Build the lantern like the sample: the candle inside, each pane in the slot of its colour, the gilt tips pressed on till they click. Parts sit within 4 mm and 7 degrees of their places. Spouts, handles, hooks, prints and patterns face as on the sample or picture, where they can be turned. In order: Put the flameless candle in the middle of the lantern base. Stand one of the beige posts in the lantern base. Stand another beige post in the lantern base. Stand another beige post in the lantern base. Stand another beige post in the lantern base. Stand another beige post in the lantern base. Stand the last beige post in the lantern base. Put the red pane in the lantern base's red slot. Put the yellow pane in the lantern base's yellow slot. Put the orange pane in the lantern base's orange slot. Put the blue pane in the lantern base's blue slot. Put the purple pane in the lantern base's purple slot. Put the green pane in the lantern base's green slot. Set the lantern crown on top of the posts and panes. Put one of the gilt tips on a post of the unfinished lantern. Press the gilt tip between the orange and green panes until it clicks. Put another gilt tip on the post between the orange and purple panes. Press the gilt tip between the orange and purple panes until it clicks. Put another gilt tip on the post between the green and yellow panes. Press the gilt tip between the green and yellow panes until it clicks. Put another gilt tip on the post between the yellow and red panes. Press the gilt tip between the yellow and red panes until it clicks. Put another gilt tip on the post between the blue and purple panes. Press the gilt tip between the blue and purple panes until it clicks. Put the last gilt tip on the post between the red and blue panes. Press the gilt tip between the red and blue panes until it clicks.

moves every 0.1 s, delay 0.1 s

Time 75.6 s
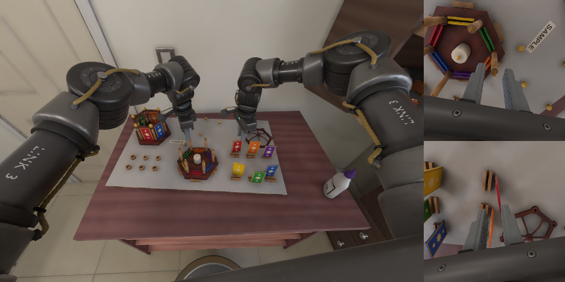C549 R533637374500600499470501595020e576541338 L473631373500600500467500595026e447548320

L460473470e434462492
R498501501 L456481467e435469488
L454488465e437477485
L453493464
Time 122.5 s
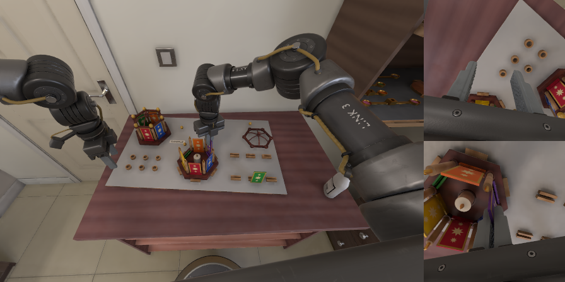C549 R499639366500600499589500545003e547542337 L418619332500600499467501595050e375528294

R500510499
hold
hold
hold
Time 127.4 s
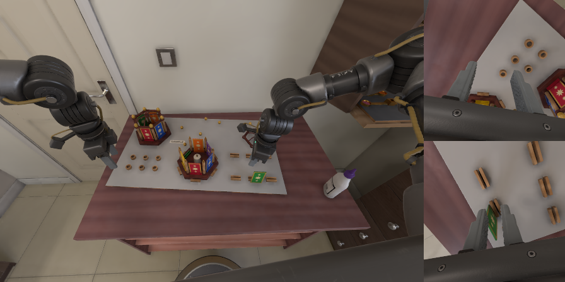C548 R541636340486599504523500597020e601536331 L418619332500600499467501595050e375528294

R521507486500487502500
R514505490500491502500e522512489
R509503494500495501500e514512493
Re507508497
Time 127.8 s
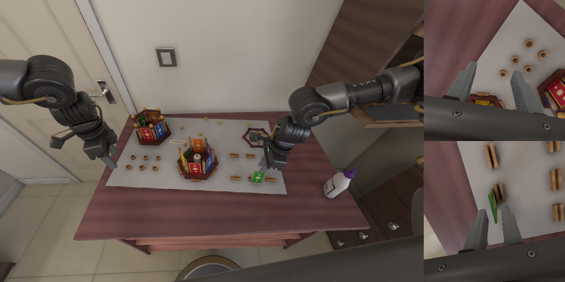C548 R549639335482598502506499600020e613539325 L418619332500600500467501595050e375527294

hold
R500500500
hold
hold
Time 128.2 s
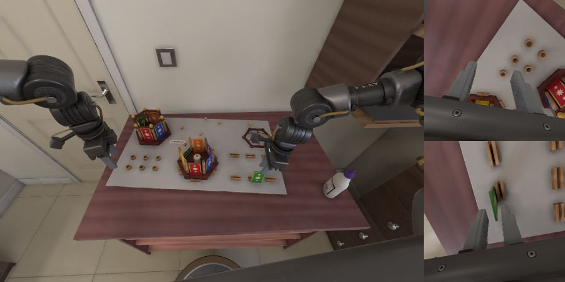C548 R550639334483598501505500600020e615541324 L418619332500600500467500595050e375528294

R500502500
R499506499
R497514499
R495522499
R495525500
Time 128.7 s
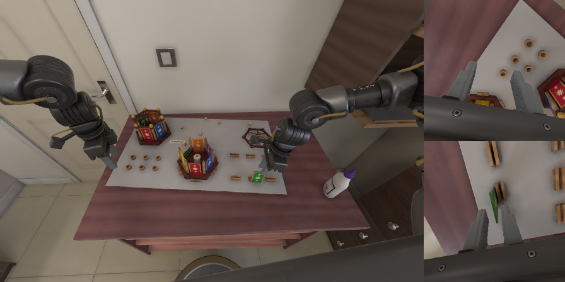C548 R549641334483598501505500600020e614543325 L418619332500600500467500595050e375528295

R496523500
R497517500
R498512500500501500500
R499506500
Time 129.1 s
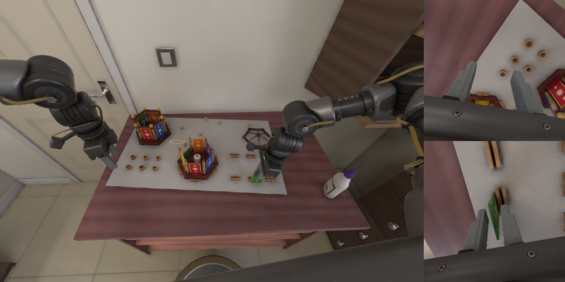C548 R548650334483598501505500600020e612549327 L418619332500600500467501595050e375528294

hold
hold
R500500500500500500480
hold
hold
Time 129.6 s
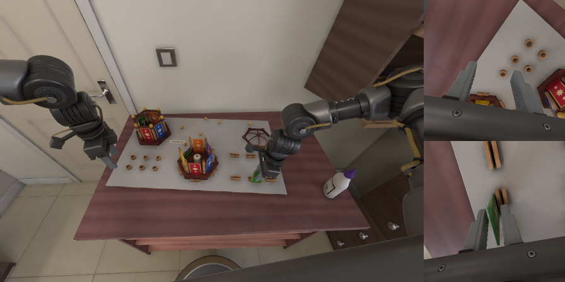C548 R547652334483598501506500600020e611551327 L418619332500600500467500595050e375528294

hold
hold
hold
R500499500
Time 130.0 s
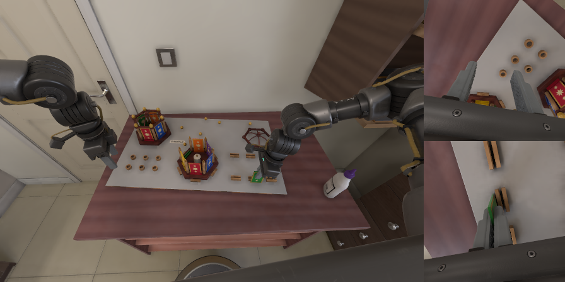C548 R547652334483598501506500600003e611551327 L418619332500600500467500595050e375528294

R500494500
R500488500
R499477499
R498468500500499500500
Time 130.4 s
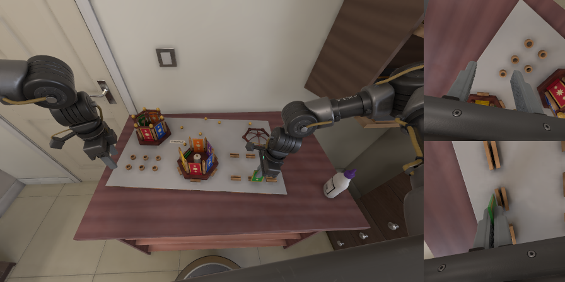C548 R547649334483598501506500600003e611549327 L418619332500600499467501595050e375528294

R493460502500497500500e497469498
R486458505500494500500
R475460510499490500500
R465464515499486499500
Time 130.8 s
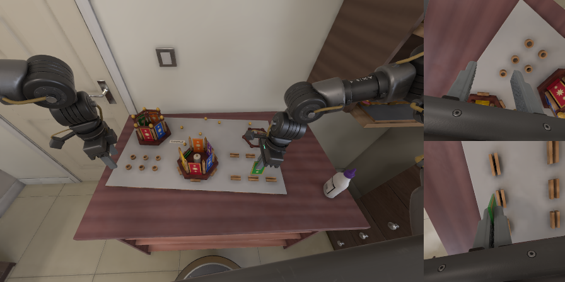C548 R544634336482598501501500600003e610539327 L417619332500600500467500595050e375528295

R456470519500483499500
R451475520500481500500
R448481521500480500500e448485514
R448485521500480501500e445486511
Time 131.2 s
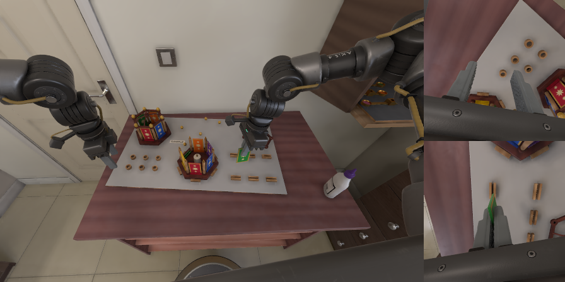C548 R527622343484599496478501598003e596530331 L418619332500600500467500595050e375528294

R448488521501479501500e443490509
R448490521501479500500
R447491522500479500500
R447493522500480500500
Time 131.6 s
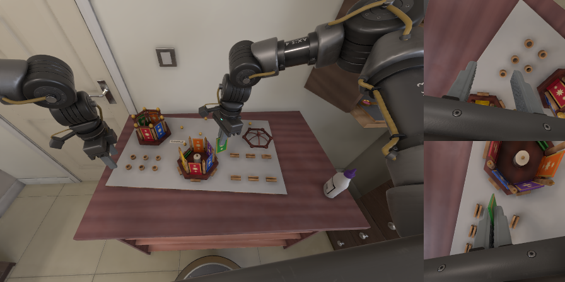C548 R507618351485599491452500588003e574526335 L418619332500600500467500595050e375528294

R448493522500480501500
R449494521501480501500
R453497520501481500500
R457501519501482500500
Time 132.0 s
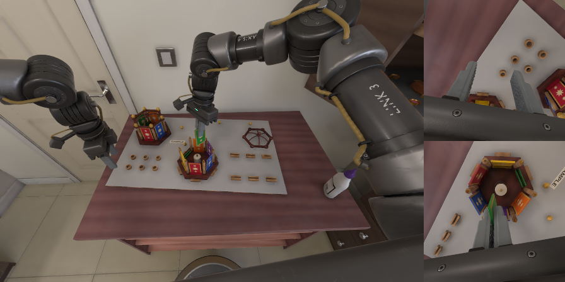C548 R487615359488598487430501572003e549526334 L418619332500600500467500595050e375528294

R462508516501485500500
R469515513501488501500
R480526509501492500500
R489533506
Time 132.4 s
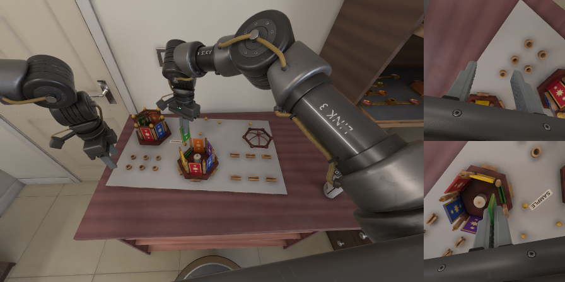C548 R473619365490598485418500557003e526532329 L418619332500600500467500595050e375528295

R496541503500498500500
R500543502
R501539500
R500531500
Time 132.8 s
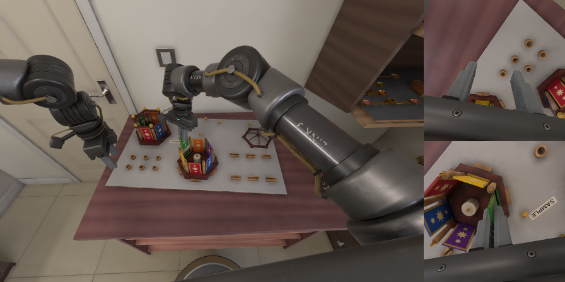C548 R471635366491598485416501554003e518544327 L418619332500600500467500595050e375528294

R500521500
R500513500
R500506500
hold
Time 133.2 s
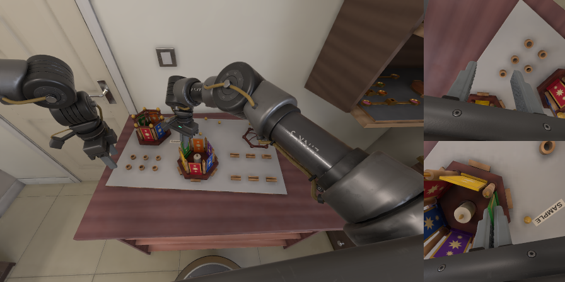C548 R471642366491598485416500554003e518551327 L418619332500600500467500595050e375528294

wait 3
R501501499
R500503499
R500505500
R500505500
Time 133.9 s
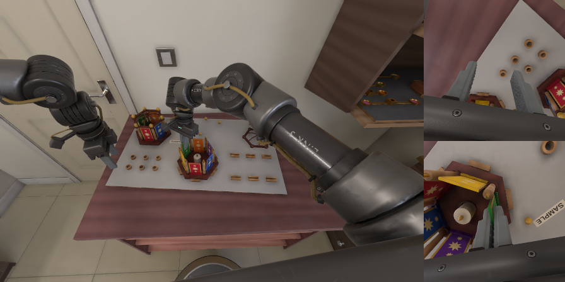C548 R471643366491598485416500554003e518552327 L418619332500600500467501595050e375528294

R500505500
R500505500
R500506500
R500506500
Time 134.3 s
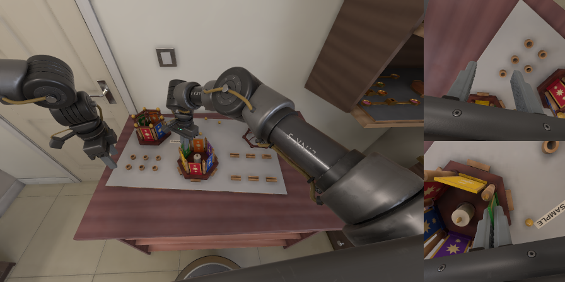C548 R471645366491598485416501554003e517553327 L418619332500600500467501595050e375528294

R500506500
R501505500
R500505500
R500505500
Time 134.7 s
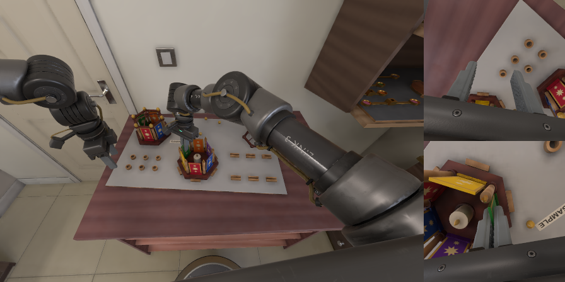C548 R471648366491598485416501554003e517555327 L418619332500600500467501595050e375528294

hold
R500500500
hold
hold
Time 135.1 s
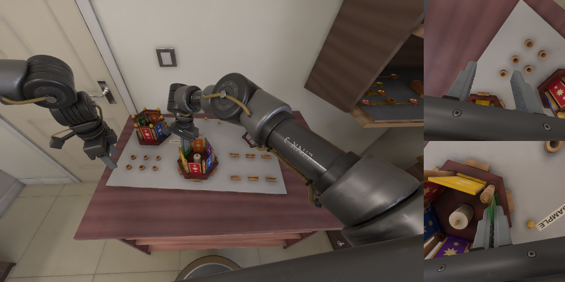C548 R471648367491598485416500554003e516556327 L418619332500600500467500595050e375528295

hold
hold
hold
hold
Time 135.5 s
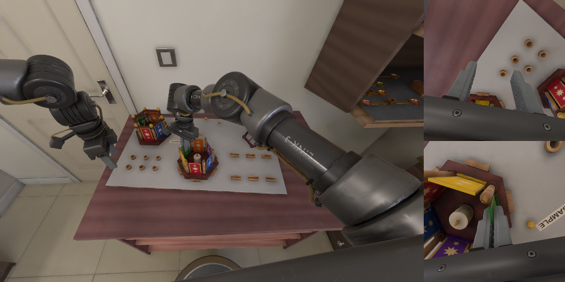C548 R471648366491598485416500554003e516555327 L418619332500600500467500595050e375528295

hold
R500500500500500500513
hold
hold
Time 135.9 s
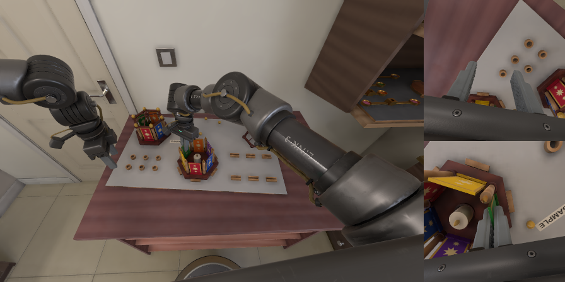C548 R471648366491598485416501554003e517555327 L418619332500600500467500595050e375528294

hold
hold
R501496500
R501491500
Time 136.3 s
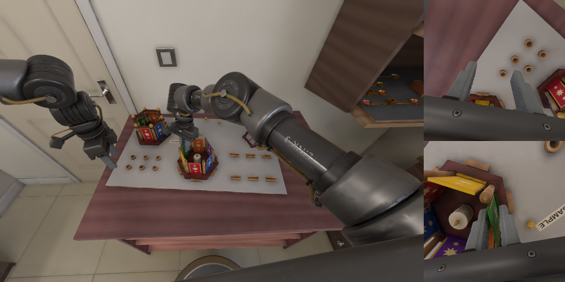C548 R471648366491598485416501554016e516555327 L418619332500600500467501595050e375528294

R501480500
R501470500
R503461501501501500500
R508457502501503500516
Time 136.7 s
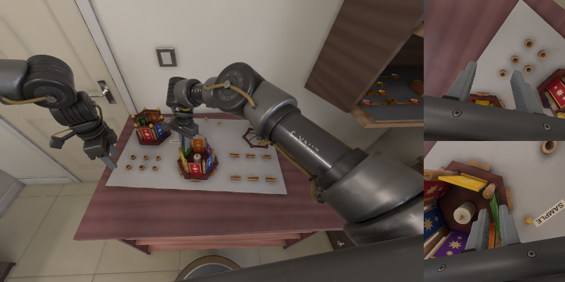C548 R471641366491598485416500554016e518550328 L418619332500600499467501595050e375528294

R515464505501505500500
R523476508500507500500
R532491511500510499500
R540502515501513498500
